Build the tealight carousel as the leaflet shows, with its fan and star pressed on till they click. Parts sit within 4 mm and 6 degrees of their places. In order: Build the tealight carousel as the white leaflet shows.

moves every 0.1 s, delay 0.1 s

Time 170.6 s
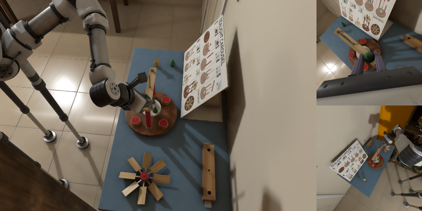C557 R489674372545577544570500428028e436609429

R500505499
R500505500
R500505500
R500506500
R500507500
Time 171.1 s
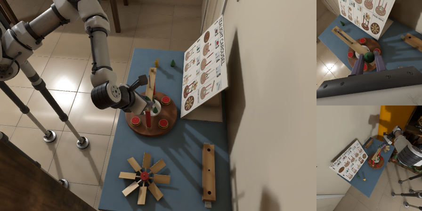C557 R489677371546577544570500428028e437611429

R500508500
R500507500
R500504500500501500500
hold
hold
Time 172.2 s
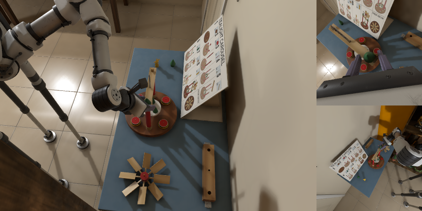C557 R489680371546577544569500428046e437612429

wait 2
R498492498
R495482496e496488498
R493469497500498500500e492481498
R493461504501496499500
R499461524501493499500
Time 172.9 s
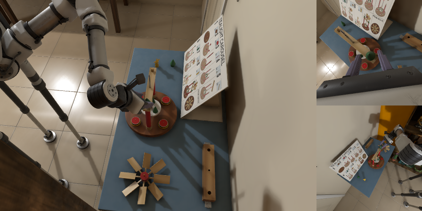C557 R486669371545577545571500430046e434606428

R507467546501490500506
R513481563500490501500
R516494568499492501500
R517505568499495501500
R518511567499497501500
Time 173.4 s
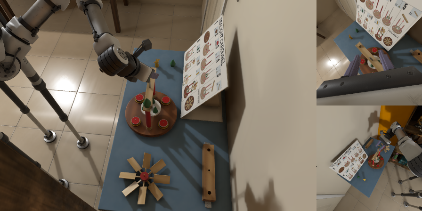C557 R493662403537578551580500440052e422605445

R518518566
R518523565500499501500e480530533
R517529562e483533529
R518534559500500500500e484530524
R518539555501501499500e486525518
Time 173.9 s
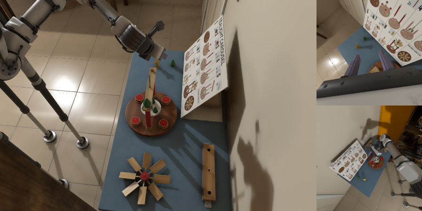C557 R501674431536579551581501441052e412618460

R518544552e490525514
R518549547501501499500
R518553543
R517557537
R517559533501500499500
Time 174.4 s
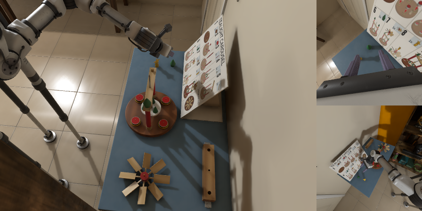C557 R510701457537578551580501441052e410633465

R516556526e509531497
R514551520e510526496
R511538514
R507526508
R504513503
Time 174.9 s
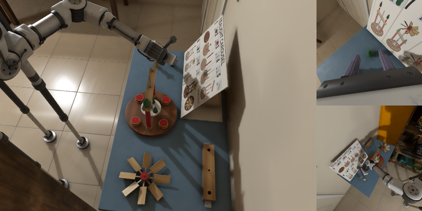C557 R515721465537577552580501441052e413646464

hold
hold
hold
hold
R501506503
R503513505
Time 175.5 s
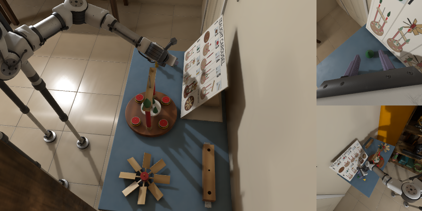C557 R515722466537577552580501440052e414647464

R504519507
R505518506
R504516506
R503513504
R501508502
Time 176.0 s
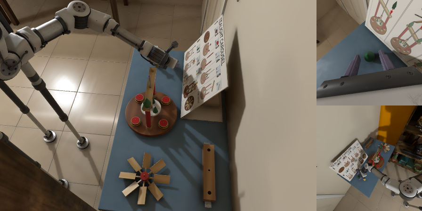C557 R517731469537577552580501440052e415653462

hold
hold
R500500500500499500471
hold
hold
hold
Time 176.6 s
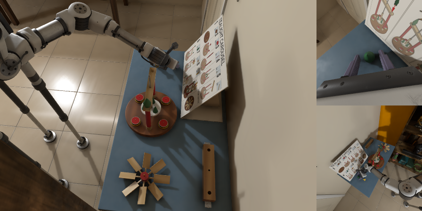C557 R517732469537577552581501441051e416653462

hold
hold
hold
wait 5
R501493500
R500484500500501500500
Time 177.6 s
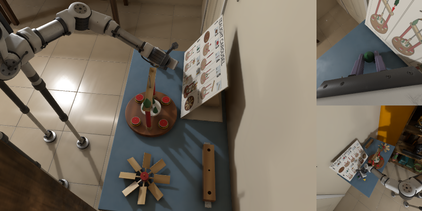C557 R518730469537577552581501441028e415653462

R498471496500503500500
R495463491500506500500
R492453480500509499500
R488448472500511500500e482464511
R484446464500513500500e481459509
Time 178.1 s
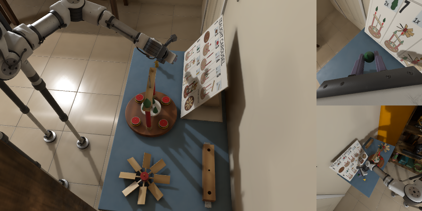C557 R514712462543576548574501432028e409641466

R482448460500514500500
R480451457499514500500
R480451456499514501500
R480453454500514501500
R479455453500515500500
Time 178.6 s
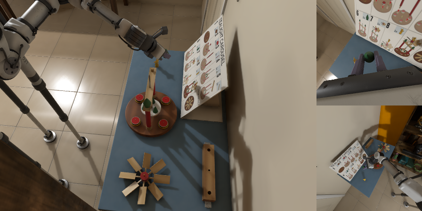C557 R505686441553577536555500417028e400624469

R478458451500516500500e486473499
R477461450499516500500e488476498
R478472451499517500500e491481497
R481486456499516500500e494491499
R488502470500512500500e499502501
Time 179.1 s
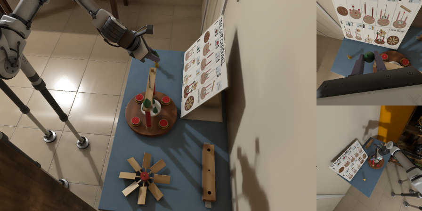C557 R494670417561577519530500405028e395614468

R494511485500507500500e501507502
R498512495
R500505499499501500500
hold
hold
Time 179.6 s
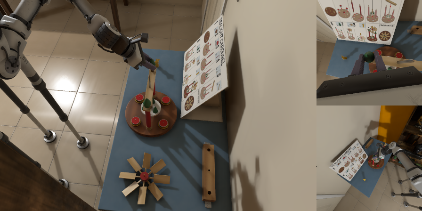C557 R493674413562577515524499403028e395616469

hold
R501503501
R501505501
R501506501
R500506500
R500506500
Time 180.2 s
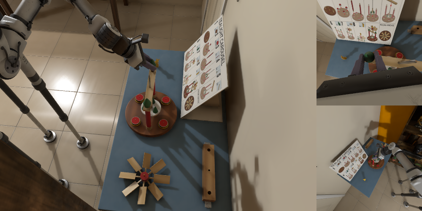C557 R493675413562577515524499403028e395617469

R500505500
R500506500
R500507500
R500508500
R500507500
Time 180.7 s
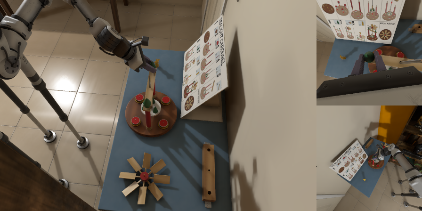C557 R493679413562577515524499403028e396619469

hold
hold
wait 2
R500501500500500500518
hold
hold
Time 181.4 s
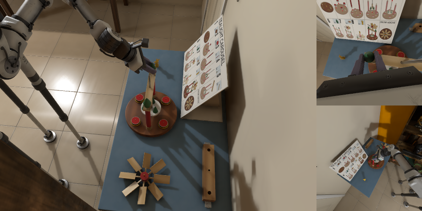C557 R493680413563577515524499403033e396620469

hold
hold
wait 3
R497491499
R492482497
R484474492501503499500
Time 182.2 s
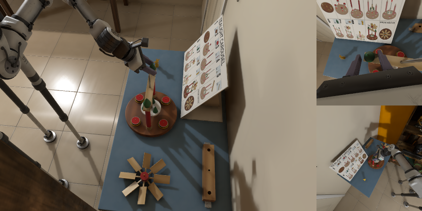C557 R491676412563577515524499403046e395618469

R477475485501507499500
R471491468501512498500e489493502
R469512452500516498500e503503499
R474528440500518498500
R482534437500518499500
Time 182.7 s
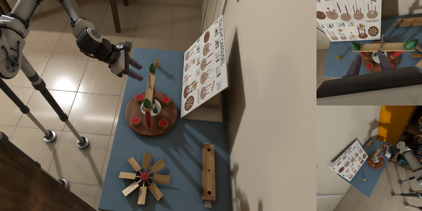C557 R478678392567574500500500400046e394617469

R489536435500518500500
R493536435500518500500
R497535434499518499500
R500534433499517499500
R502533433499516498500
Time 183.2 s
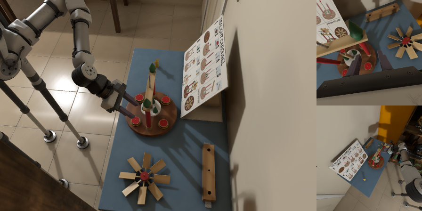C557 R476694362565573482473500404046e419629458

R504531432499516497500
R505530433498516496500
R506529434498516495500
R507529440497514495500
R509529449497511495500
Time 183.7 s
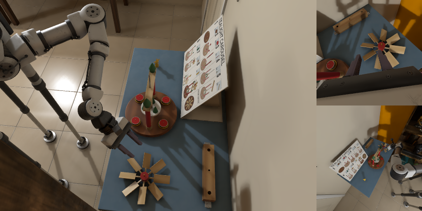C557 R479711326562568461447501415046e439645437

R509525466497508496500
R508519481498505497500
R505510493
hold
hold
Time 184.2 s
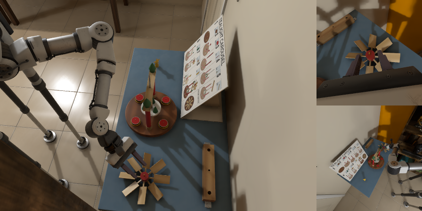C557 R481718319562565456442501419046e442653430

R501499501
hold
R501500500500501500500
R501501500
R503507499
R506514497
R508519495
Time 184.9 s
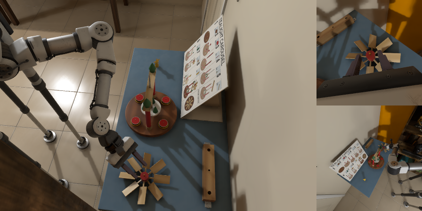C557 R483720318562565456441501419046e442655430

R508519494
R507516495
R506512496
R503507498
R501504499
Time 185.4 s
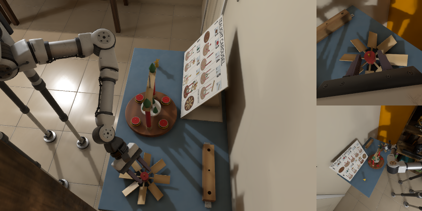C557 R486727316562565456441501419046e443659427

hold
R500500500500500500474
hold
hold
hold
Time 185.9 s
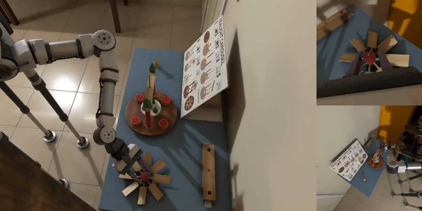C557 R486728316562565456441501419031e443660427

hold
hold
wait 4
R500493500
R500484500
R500471501500499500500
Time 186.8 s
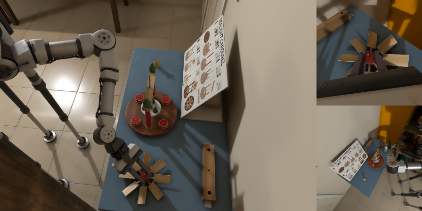C557 R486725316562565456441501419030e443658427

R500462502500497500500
R500449505500495500500
R500439508500493500500
R500433512500491500500e497460506
R500433516500489500500
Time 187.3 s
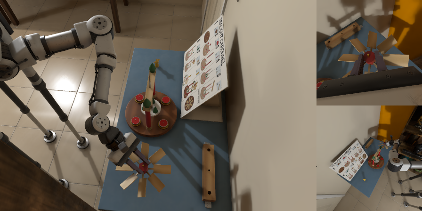C557 R486699319566565462449501414030e443641429

R501434522500488500500
R502436528500487500500
R503440535500486500500
R504445543500485500500
R505452551501485500500
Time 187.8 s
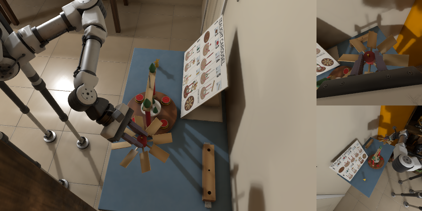C557 R487665337573565479472500404030e436622437

R505459558501485500500
R506468563500485500500e465483534
R507476567500485500500e462489536
R507484570500485499500e460495535
R507491570501486500500e460501534
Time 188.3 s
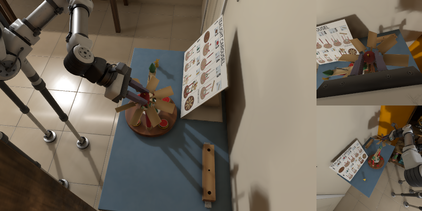C557 R489652366576565496495500400030e418615454

R506497565501487500500e464504528
R505502557500488500500e470506522
R503507541500490500500e480505515
R502509526500493500500
R501506511501496500500
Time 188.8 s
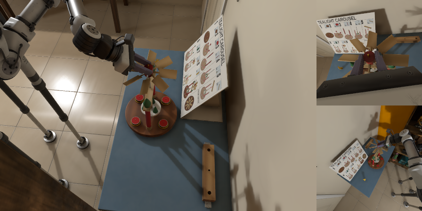C557 R491654392575565511514501401030e405617464

R500503504
hold
hold
R501501499
R501503498
R500504498
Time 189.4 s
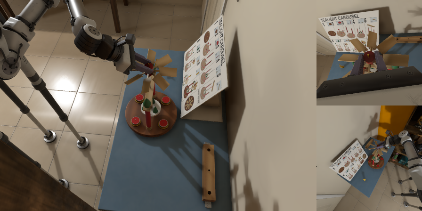C557 R491655392575565512515502401030e405617464

R500504499
hold
R500501500
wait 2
R500501500
R500502500
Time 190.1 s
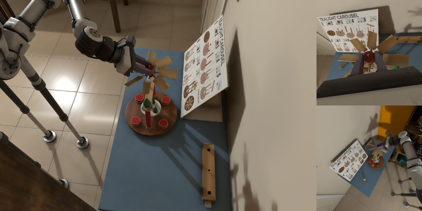C557 R491656392575565512515502401030e406618464

R499504499
R499505499
R500506500
R500506500
R500508500
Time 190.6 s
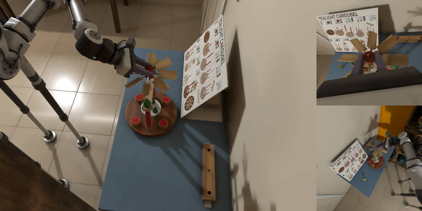C557 R491658392575565512515502401030e406619464

R500508500
R500506500
hold
R500501500500500500500
hold
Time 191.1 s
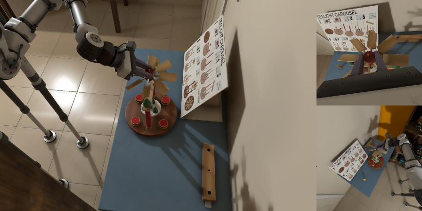C557 R491660391575565512515501401030e406620465

hold
R500506500
R500510500
R500514500
R501516501
R501518501
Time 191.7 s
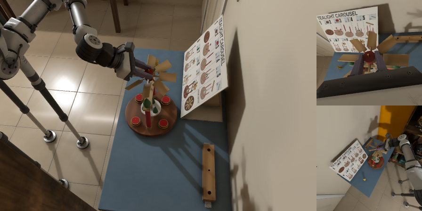C557 R491661391577562512514501401031e407622465

R501518501
hold
R501517500
R502512501
R501506501
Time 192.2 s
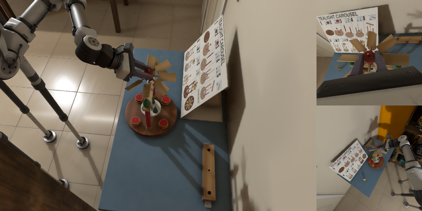C557 R491661391578562512515501401030e407622465

R501500501
R501496500
R501495500
R500495500
hold
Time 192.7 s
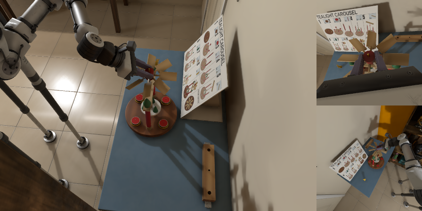C557 R491660391575565512515501401030e406621465

hold
hold
R500502500
R500505500500500500515
hold
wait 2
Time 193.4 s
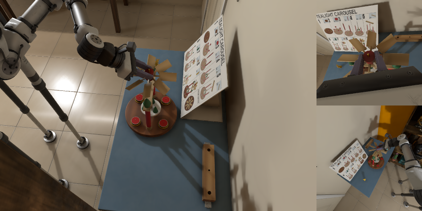C557 R491661391575565512515501401030e407621465

hold
hold
hold
hold
hold
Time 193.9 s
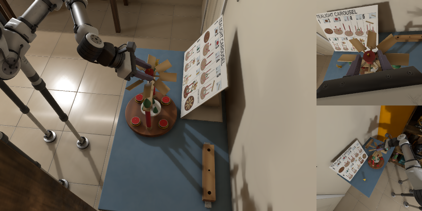C557 R491661391575565512515501401045e407621465

hold
hold
R496493500
R491484500e493489500
R486475506500498500500e486484502
R485473516500495499500
